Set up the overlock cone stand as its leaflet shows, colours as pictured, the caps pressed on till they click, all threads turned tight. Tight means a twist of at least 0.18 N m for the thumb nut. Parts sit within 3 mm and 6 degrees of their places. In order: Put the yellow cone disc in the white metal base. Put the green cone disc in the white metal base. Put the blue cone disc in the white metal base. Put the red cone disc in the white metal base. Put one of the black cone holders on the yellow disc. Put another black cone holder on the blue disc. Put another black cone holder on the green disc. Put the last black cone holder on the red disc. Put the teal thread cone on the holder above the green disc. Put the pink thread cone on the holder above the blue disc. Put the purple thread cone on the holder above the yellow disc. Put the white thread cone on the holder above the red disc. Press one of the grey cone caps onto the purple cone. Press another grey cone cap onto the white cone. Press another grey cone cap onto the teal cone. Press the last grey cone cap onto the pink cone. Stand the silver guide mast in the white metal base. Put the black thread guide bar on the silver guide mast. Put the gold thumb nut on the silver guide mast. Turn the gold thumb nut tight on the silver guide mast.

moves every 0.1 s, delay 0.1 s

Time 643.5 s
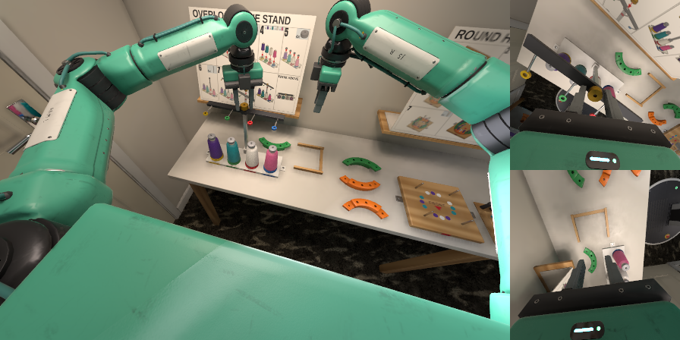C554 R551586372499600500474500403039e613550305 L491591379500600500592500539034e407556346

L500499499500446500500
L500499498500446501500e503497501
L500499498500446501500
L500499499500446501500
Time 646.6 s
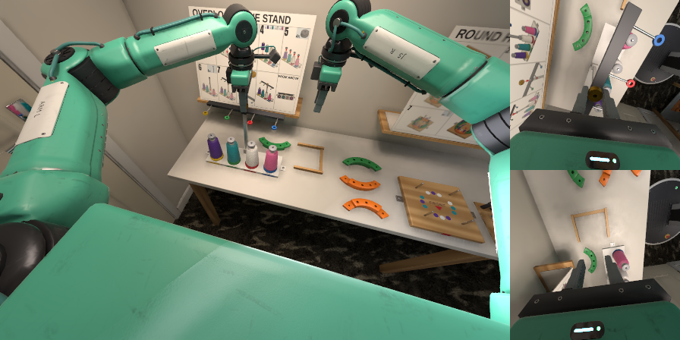C555 R551586372499600500474500403039e613549305 L491591379500600500491500400026e406551345

L500499499500540500500e503499501
L501499499500550500500
L501499499500550500500
L500499498500550499500
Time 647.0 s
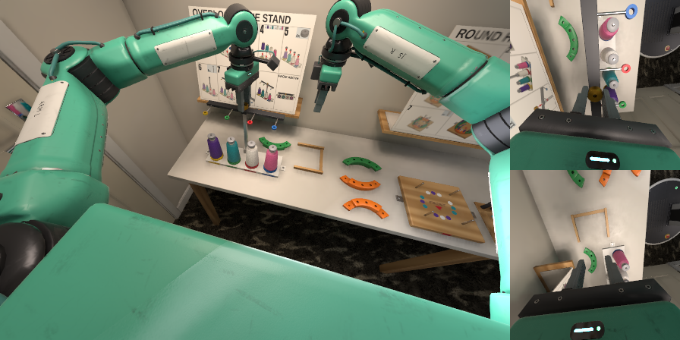C554 R551586372499600500474500403039e613549305 L491591379499600500433500425026e406552345

L500499498500550499500
L500499499500550499500e500501500
L501498499500549500500
L501498499500549500500
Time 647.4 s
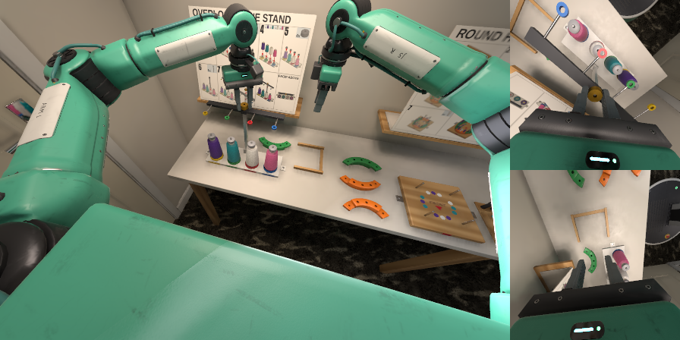C554 R551586372499600500474500403039e613549305 L491591379500600500401500488026e406552345

L501499499500550499500
L500499499500550499500e502502501
L500499498500550499500
L500499498500550500500
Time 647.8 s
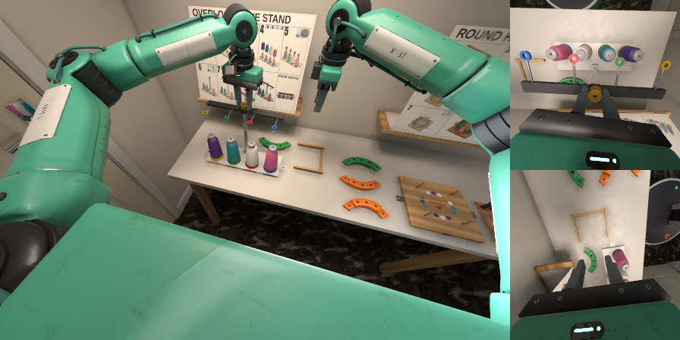C554 R551586372499600500474500403039e613549305 L491592379500600500418500557026e406554345

L500499498500548500500
L501499499499537500500e503499501
L501498499499526500500
L500498498500520500500
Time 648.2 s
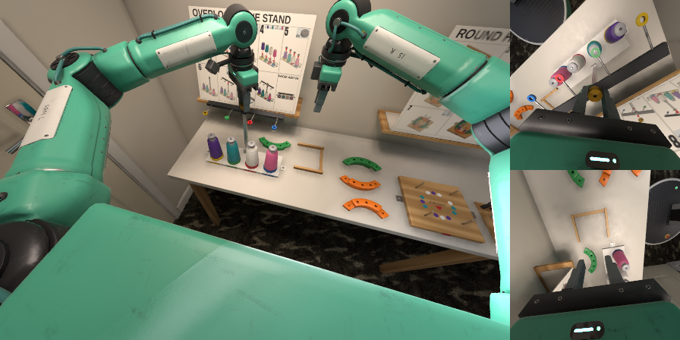C555 R551586372499600500474500403039e613549305 L491591379500600500460500591026e406553345

L500498498500518500500
L500499498500518500500
L500499499499519500500
L500499499499519500500
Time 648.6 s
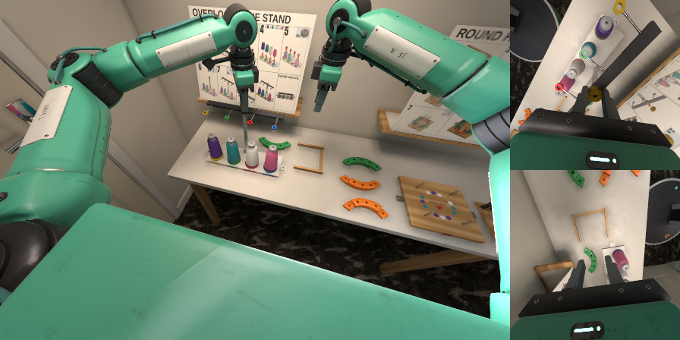C554 R551586372499600500474500403039e613549305 L491591379500600500486500599026e406554345

L500499498499518500500
L501499498500518500500
L500498498500518500500
L500498499500518500500
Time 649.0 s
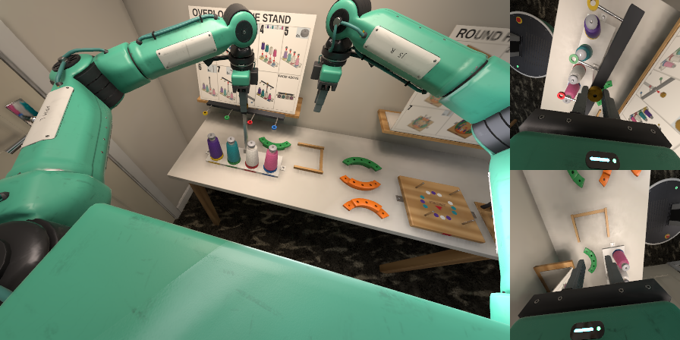C555 R551586372499600500474500403039e613549305 L491591379500600500512500599026e406555346

L500498499500518500500
L500499499500519500500e503498501
L500499498500519500500
L500499498500518500500
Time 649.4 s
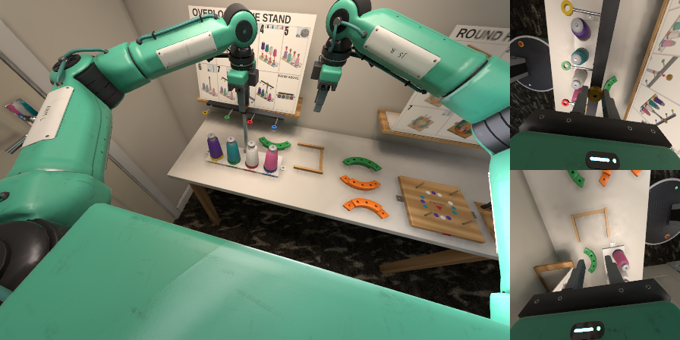C554 R551586372499600500474500403039e613549305 L491591379500600500539500592026e406554345

L501499499499518500500
L501499499499519500500
L500498498500519500500
L500498498500518500500
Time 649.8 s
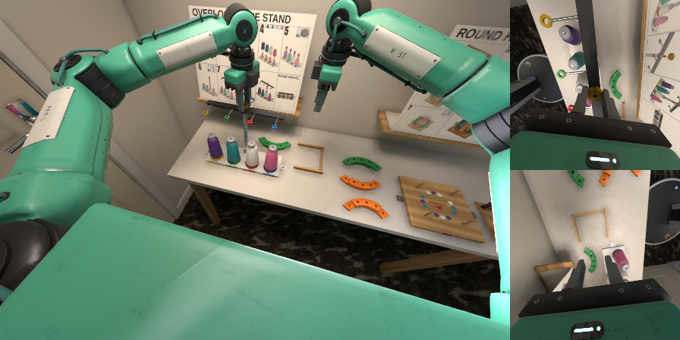C555 R551586372499600500474500403039e613549305 L491591379500600500562500578026e406555346

L500498499500518500500
L500498499500519500500
L500498499500519500500
L500499498500518500500e503497501
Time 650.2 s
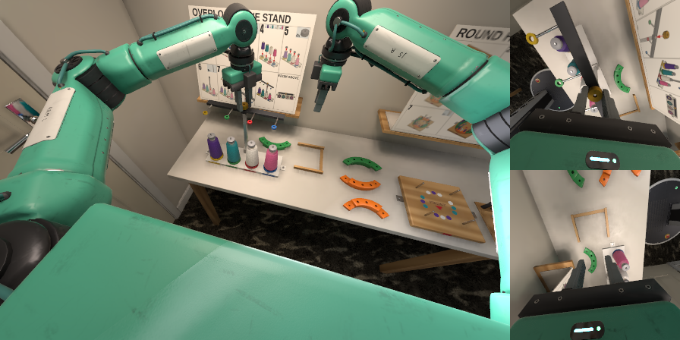C555 R551586372499600500474500403039e613549305 L491591379500600500581500559026e407556346

L501499498500517500500
L500499498500514500500
L500499499500510500500
L500499499500507500500
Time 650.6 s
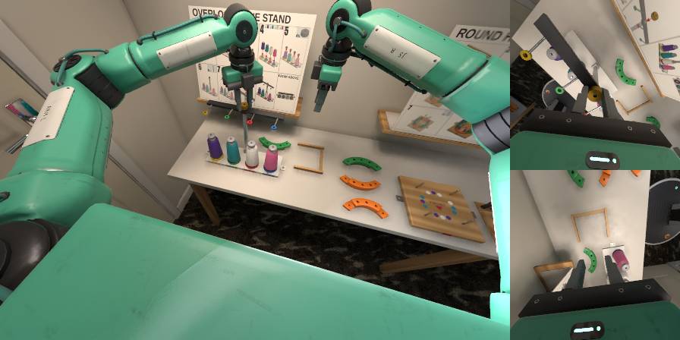C554 R551586372499600500474500403039e613549305 L491591379500600500590500543026e406555346

L500499499500498500500
hold
hold
hold
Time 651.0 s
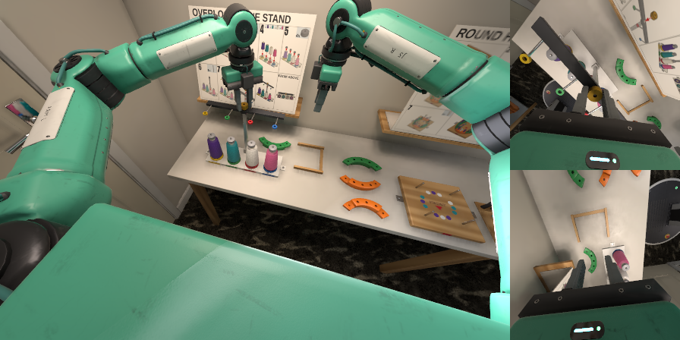C554 R551586372499600500474500403039e613549305 L491591379500600500590500544026e406555346

hold
L501499498500499500516
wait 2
L500499499
hold
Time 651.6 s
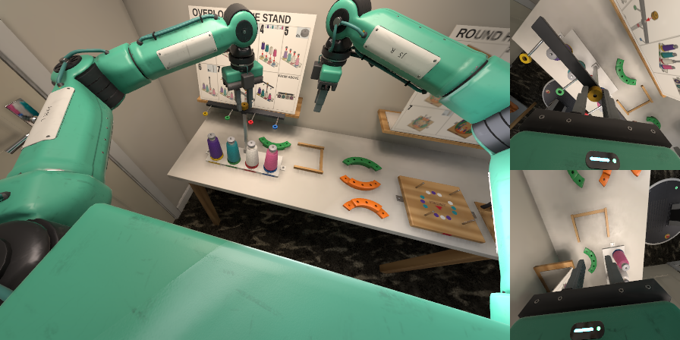C554 R551586372499600500474500403039e613549305 L491591379500600500589500545042e407555346

hold
L500495499
L500487499
L494481495
